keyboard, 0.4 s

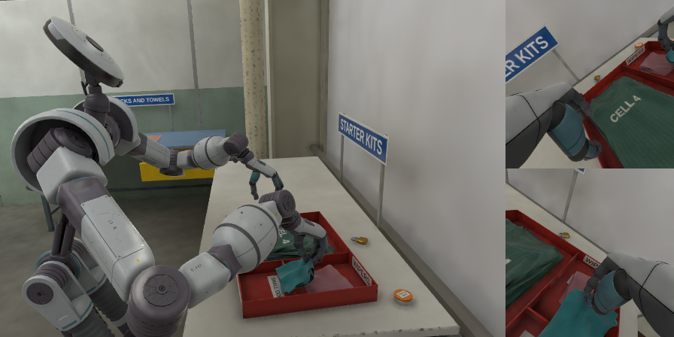R 156 628 1030, -2 100 9, 97 0 24, 0, tips 22 51 152, 29 69 155, 5 67 154. L 31 558 1420, 0 100 -1, -100 0 5, 59, tips 21 -18 153, 30 -98 154, 6 -98 155. Base. Camera 1539, -1 29 96, 100 4 0

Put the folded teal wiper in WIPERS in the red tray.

R> d35 f20 w10 k2
